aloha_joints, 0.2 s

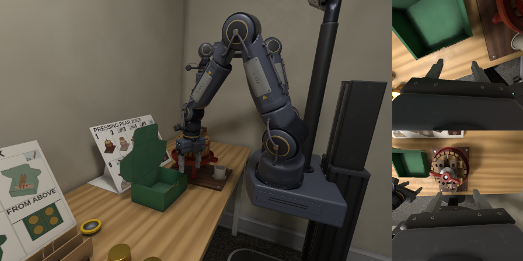R joints -34 23 -11 80 -14 85 23, 451 -100 393, 0 0 -100, 5 -100 0, 75. L joints -20 30 -16 119 -20 35 -7, 387 176 141, 0 -1 -100, -49 -87 1, 69. Torso joints 533. Base. Camera 100 876 482, 35 -91 -24, -93 -37 6
[-0.345, 0.522, -0.283, 2.085, -0.354, 0.614, -0.126, 0.63, -0.600, 0.405, -0.194, 1.402, -0.240, 1.487, 0.402, 0.68, 0.533, 0.000, 0.000, 0.000]

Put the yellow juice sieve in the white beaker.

[-0.147, 0.517, -0.253, 1.987, -0.373, 0.657, -0.397, 0.69, -0.600, 0.405, -0.194, 1.401, -0.241, 1.488, 0.402, 0.68, 0.533, 0.000, 0.000, 0.000]
